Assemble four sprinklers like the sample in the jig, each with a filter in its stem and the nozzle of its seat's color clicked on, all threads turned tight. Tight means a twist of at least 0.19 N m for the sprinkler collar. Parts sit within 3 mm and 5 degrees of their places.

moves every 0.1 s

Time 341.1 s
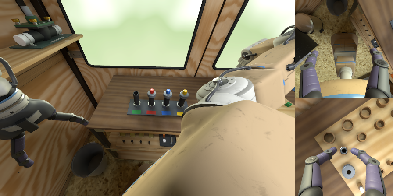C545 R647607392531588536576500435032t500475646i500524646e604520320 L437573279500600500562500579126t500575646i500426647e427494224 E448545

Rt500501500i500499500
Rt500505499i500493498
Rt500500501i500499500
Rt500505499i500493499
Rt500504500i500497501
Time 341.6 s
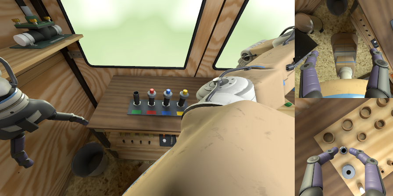C545 R647607392531588536576500435022t500480646i500519646e604521320 L437573279500600500562500579126t500575646i500426647e427494224 E448545

Rt500505500
Rt500503501i500497501
Rt500504500i500496500
Rt500505500i500495500
Rt500503500i500498500
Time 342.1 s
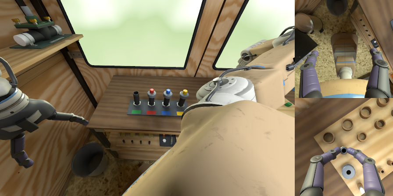C545 R647607392531588536576500435014t500485646i500515647e604521320 L437573279500600500562500579126t500575646i500426647e427494224 E448545

Rt500504498i500493497
Rt500508496i500486494
Rt500511495i500482492
R499496499
R499486499t500511495
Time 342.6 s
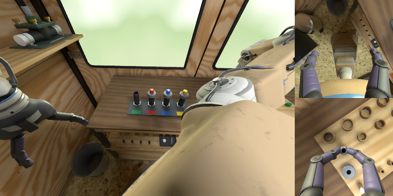C545 R647607392531588536576500435011t500486646i500513646e604521320 L437573279500600500562500579126t500575646i500426647e427494224 E448545

R500473498
R500459497
R499448498
R494444498500498500500
R487443497500496500500
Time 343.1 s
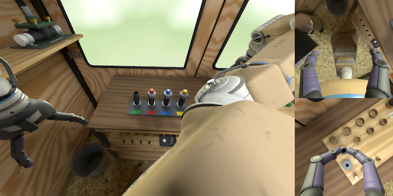C545 R646584391531588536577500436010t500486645i500513646e601509317 L437573279500600500562500579126t500575646i500426647e427494224 E448545

R474451495500494501500e491473486
R462459494500491501500
R453470494500488501500
R448478493500487501500
R444486493500486501500e498489483
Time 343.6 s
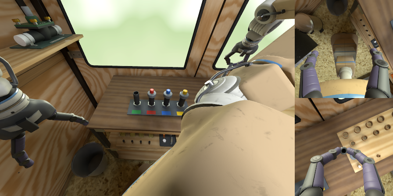C545 R623567389523588542588500452010t500486645i500513646e597495307 L437573279500600500562500579126t500575646i500426647e428494224 E448545

R444492493500486501500e506502487
R444496493499486501500e512512493
R442498493499486501500e514518499
R442499493500486501500e510516504
R442499493500486501500e504509507
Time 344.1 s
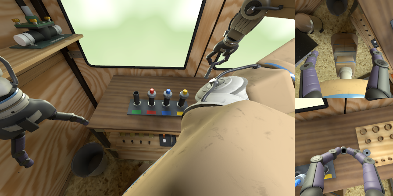C545 R594565386512588546597500475010t500486645i500513646e601499302 L437572279500600500562500579126t500575646i500426647e428494224 E448545

R443499493500485500500
R443499493499485501500
R441499494499485501500
R442500494500486501500
R442500493500486501500
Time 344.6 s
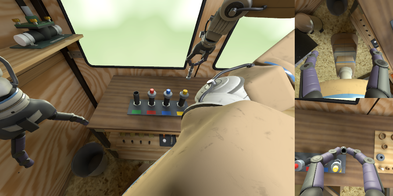C545 R564565384501588548600499500010t500486645i500513646e598497308 L437573279500600500562500579126t500575646i500426647e428494224 E448545

R443499493500486501500
R443499492499486501500
R443499492500486501500
R443499491500485501500
R442498489500485501500
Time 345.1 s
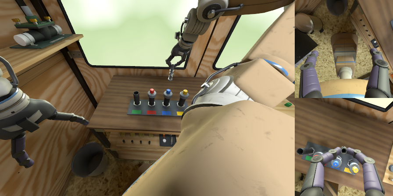C545 R534566380489588546597499525010t500486645i500513646e589494319 L438573279500600500562500579126t500575646i500426647e428494224 E448545

R443498488500485501500
R444498487500486501500
R445498484500486501500
R445498482500486501500e469495517
R446498480500485501500e469497517
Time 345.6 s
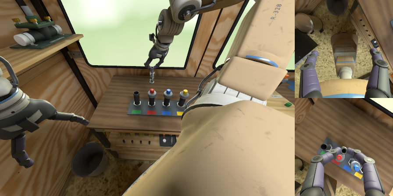C545 R505566373479588542588498548010t500486645i500513646e572488328 L438572279500600500562500579126t500575646i500426647e428494224 E448545

R447500480500486502500e468500518
R451505480500487501500e467504519
R456512482499488501500e467508519
R471517488499492501500e476509516
R488518494
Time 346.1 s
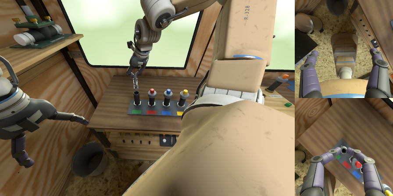C545 R484572365471589536577499564010t500486645i500513646e556489336 L438573279500600500562500579126t500575646i500426647e429494224 E448545

R498512497
hold
hold
hold
R501506500
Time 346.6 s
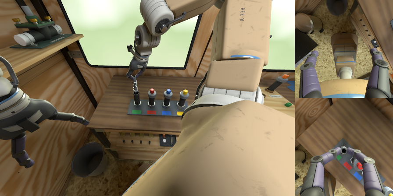C545 R484574365470588536577500564010t500486645i500513646e554490338 L438573279500600500562500579126t500575646i500426647e428494224 E448545

R501514500501500500500
R501516500
R501515499
R501523498
R500531498
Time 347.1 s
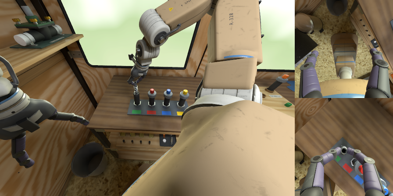C545 R484586365471588537577499564010t500486645i500513646e551494342 L438573279500600500562500579126t500575646i500426647e428494224 E448545

R500536499
R501535499
R501527499
R501517498
R500508498
